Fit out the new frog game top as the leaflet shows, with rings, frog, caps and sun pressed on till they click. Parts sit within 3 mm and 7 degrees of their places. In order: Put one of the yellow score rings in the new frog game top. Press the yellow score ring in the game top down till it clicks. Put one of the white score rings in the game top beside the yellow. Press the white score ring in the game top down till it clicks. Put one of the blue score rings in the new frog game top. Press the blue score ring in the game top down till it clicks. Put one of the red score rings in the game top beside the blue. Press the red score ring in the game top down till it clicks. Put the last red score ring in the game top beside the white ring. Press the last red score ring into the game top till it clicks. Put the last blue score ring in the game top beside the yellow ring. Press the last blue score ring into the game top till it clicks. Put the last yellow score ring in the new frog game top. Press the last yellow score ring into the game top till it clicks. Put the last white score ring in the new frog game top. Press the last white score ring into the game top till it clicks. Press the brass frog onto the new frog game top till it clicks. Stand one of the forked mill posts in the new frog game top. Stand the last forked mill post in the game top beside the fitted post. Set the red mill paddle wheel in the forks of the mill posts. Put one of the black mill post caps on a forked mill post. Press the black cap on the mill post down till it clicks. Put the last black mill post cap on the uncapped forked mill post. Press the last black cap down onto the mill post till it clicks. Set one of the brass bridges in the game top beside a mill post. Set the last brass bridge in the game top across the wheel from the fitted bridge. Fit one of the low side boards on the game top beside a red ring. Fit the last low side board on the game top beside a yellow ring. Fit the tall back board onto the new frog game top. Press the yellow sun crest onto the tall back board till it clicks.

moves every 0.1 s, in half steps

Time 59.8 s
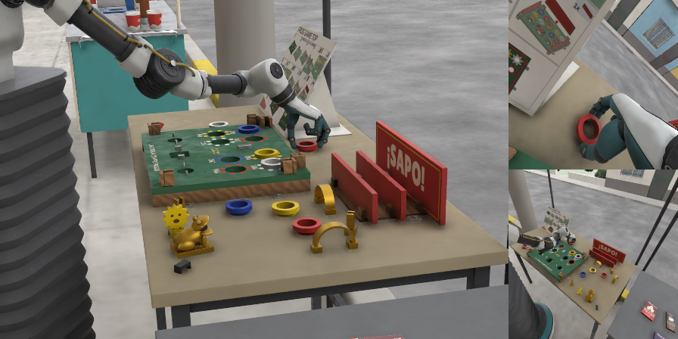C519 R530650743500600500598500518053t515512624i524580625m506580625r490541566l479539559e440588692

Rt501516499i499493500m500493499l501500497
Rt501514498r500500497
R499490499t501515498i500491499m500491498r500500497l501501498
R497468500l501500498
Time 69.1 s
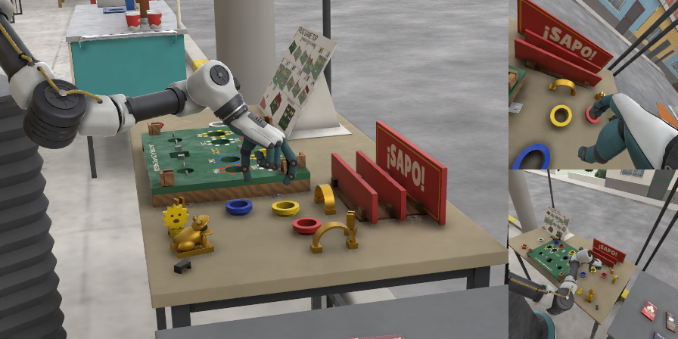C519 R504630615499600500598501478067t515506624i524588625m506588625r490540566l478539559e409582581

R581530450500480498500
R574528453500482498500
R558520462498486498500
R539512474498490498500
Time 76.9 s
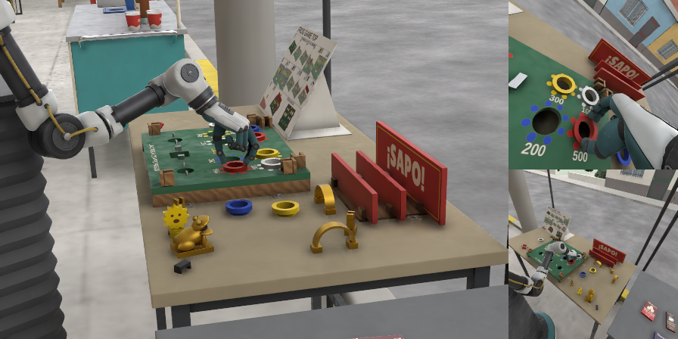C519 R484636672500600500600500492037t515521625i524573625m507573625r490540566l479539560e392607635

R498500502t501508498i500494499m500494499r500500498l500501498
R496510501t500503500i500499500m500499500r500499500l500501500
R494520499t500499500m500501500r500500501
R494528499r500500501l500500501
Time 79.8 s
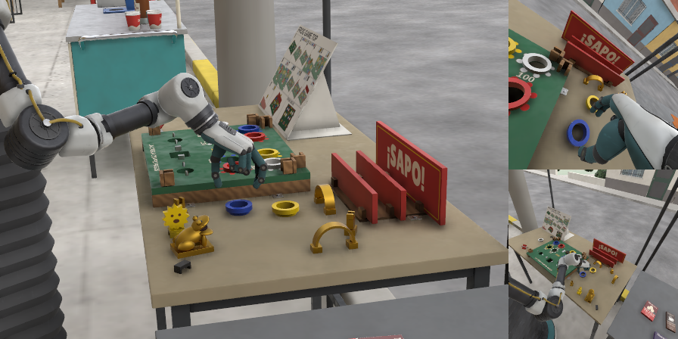C519 R486637633500600500600500492066t515506624i524588626m506588625r490540566l478539560e397595586

R500552502t500501500i500501500
R499564504t500505500i500498500m500498500r500500499
R499550504i500496500m500495500r501500500
R499530504t500505500m500495500r500500501
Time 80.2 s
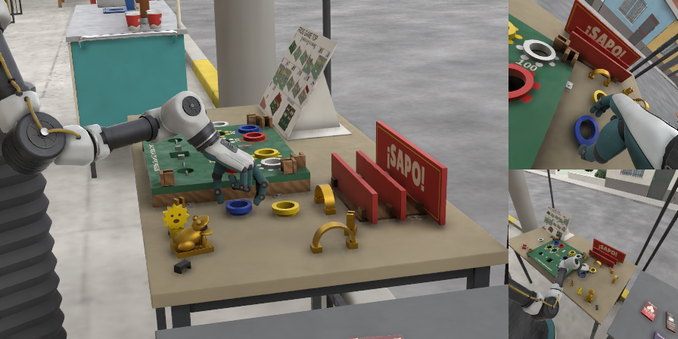C519 R486647634500600500600500492061t515510624i524586626m506586625r490540566l478539560e393599592

R500514502t500504500i500496500m500495500r500500501
Rt500504500i500496500m500495500
Rt500504500i500495500m500495500
Rt500499500i500495500m500501500
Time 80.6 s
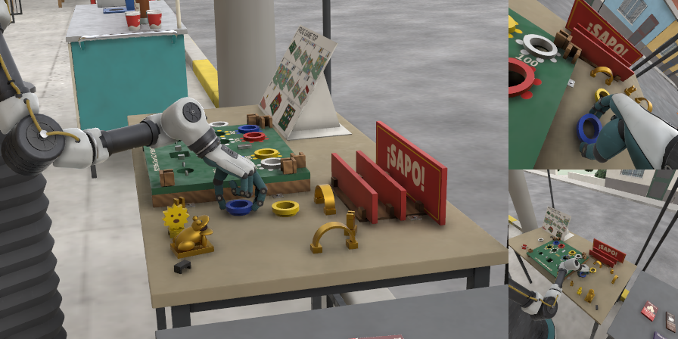C519 R486650634500600500600500492053t516512624i524581626m506580625r490540566l478539560e393600593

Ri500499500m500501500
Rt500506500i500499500m500497500r500500499
Rt500513499i499496499m500494499r500500497l501500498
Rt501516498i499494499m500492498
R498484502i499493499r500500497l501500497
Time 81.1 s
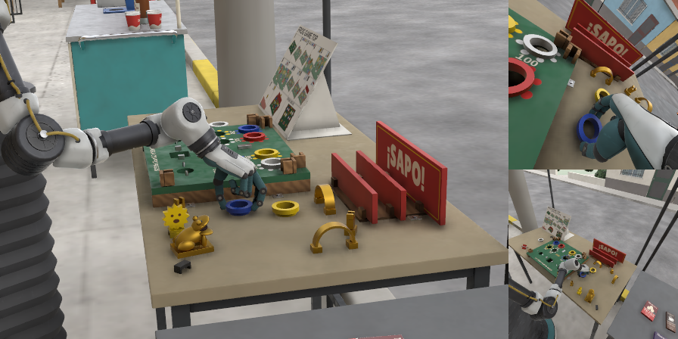C519 R486650634500600500600500492051t516514624i524580625m506580625r490540564l479540558e393600593

R497462503t501515498i499492499m500491498r500500497
R498436516500496500500r500500497l500500498
R495418540500490500500t500515498r500500497l500500498
R493420568500482500500
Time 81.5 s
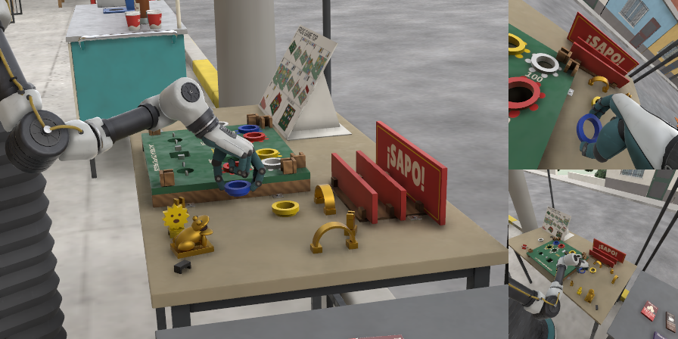C519 R486637638500600500600500496051t516514624i524580625m506580625r490540560l479540555e395598591

R490438592500478500500m500492499r500500497l500501498
R488462608500474500500
R487476616500472500500r500501498l500501498
R487486616500470500500
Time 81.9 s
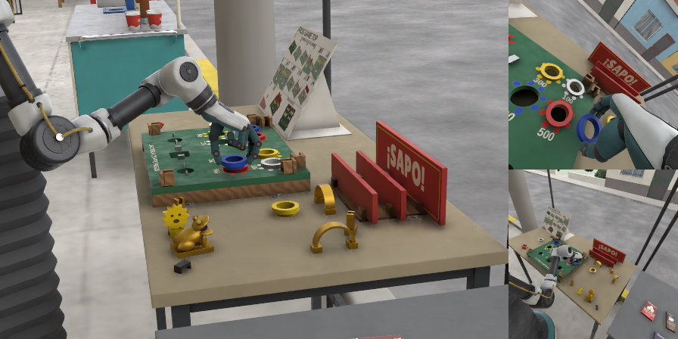C519 R484631659500600500599500514051t515514624i524580625m506580625r490540558l479541553e396604608

R487488616500470500500
R487492616500470500500r499501499l500501498
R486492618500470500500
R486500608500472500500
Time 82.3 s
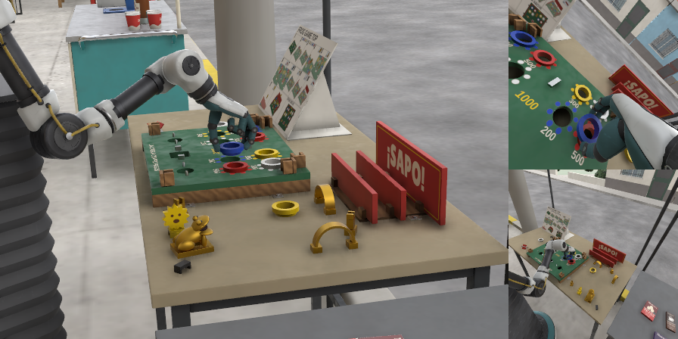C519 R482630681500600500594500534051t515514624i524580625m506580625r490541557l478542551e395607631

R488510592500476498500r500501499
R490520563500484498500
R495526534502492500500
R496524509
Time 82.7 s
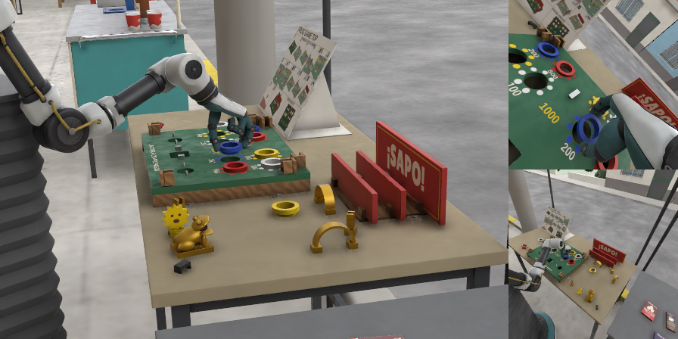C519 R481634693500600500590501543051t515514624i524580625m506580625r490542556l478542551e393606642

R496516499
R498504500500500498500
hold
hold
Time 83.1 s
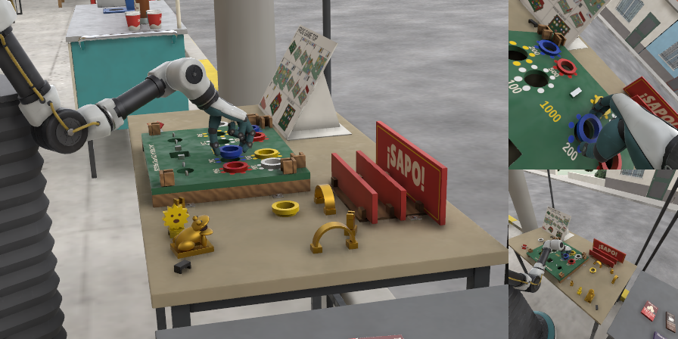C519 R481636693500600500590500543051t515514624i524580625m506580625r490542556l478542551e392606642

hold
R496502499
R494508501
R494514501
R496512501t500511499i500495500m500494499r500501500
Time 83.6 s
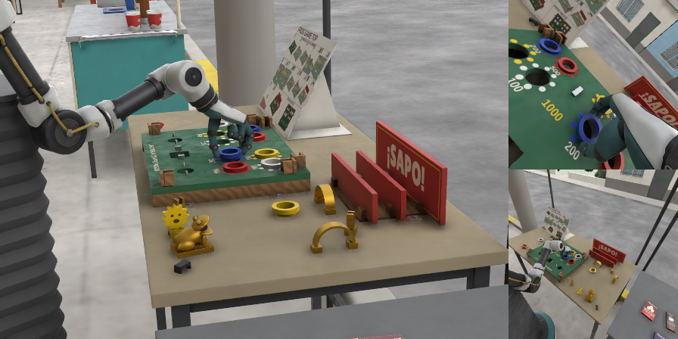C519 R480638693500600500590500543051t515514624i524580625m506580625r490542556l478542551e391607642

R498510500t500504500i500498500m500498500
R498504500t500499500i500501500m500501500r500499500
R498500500t500497500i500503500m500503500r500499500
Ri500503500
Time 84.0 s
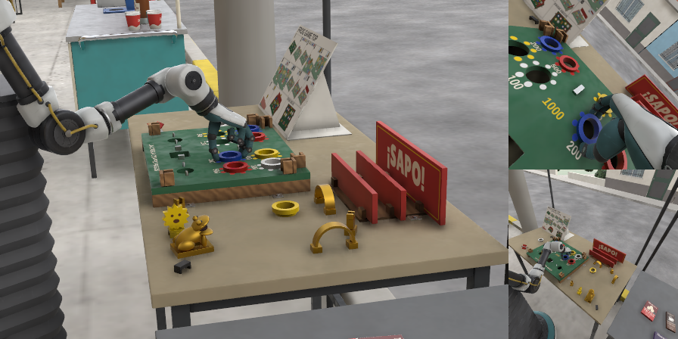C519 R480639692500600500590500543054t515512624i524581625m506581625r490542556l478542551e391607642

Rm500503500
Rt500499500
hold
R498492502m500502500
R500480500498498502500
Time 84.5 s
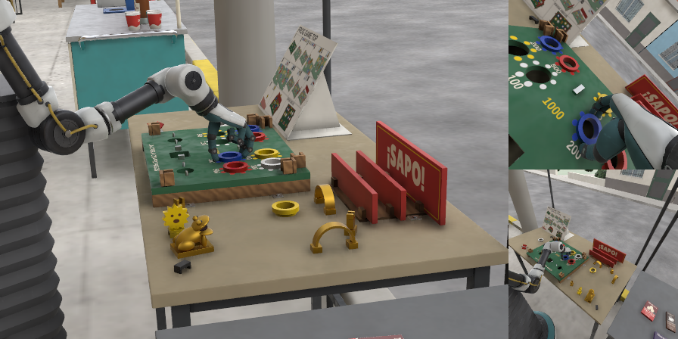C519 R480639692500600500590500543058t515511624i524583625m506584625r490542556l478542551e391607642

R500474500t500512500i500488500m500488500r500498510l501497509
R500478500t500505500i500497500m500497500
Ri500497500m500497500
R498494502t500504500i500495500m500495500
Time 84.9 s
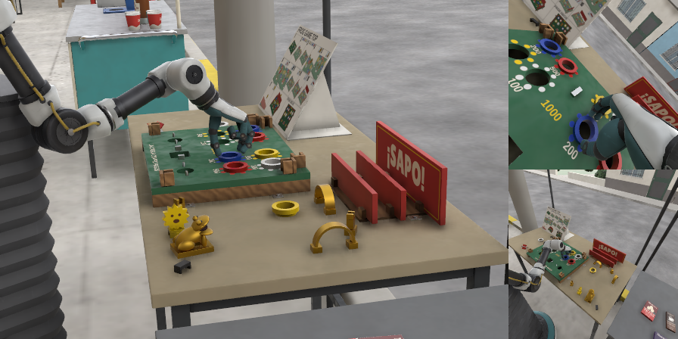C519 R480636692499600499590501544047t515516625i524578625m506579625r490540566l479539559e392606642

Rt500503500i500495500m500495500
Rt500504500i500495500m500495500
R496504499
R494514499t500508499i499496499m500496499r500501498l500501499
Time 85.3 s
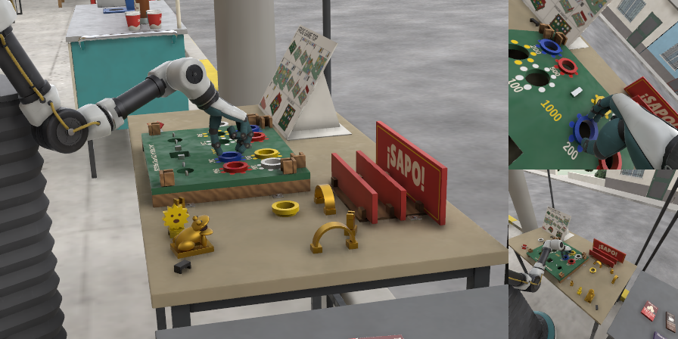C519 R480636692500600499590501544037t515520625i524572626m506573625r490540566l479539559e392606642

R492524498t500502500i500498500m500498500r500501500l500501500
R493534496t500507498i499496499m500496499r500500499l500500499
R493538496500500502500t501513497i499493499m500494498r500500497l500500497
hold
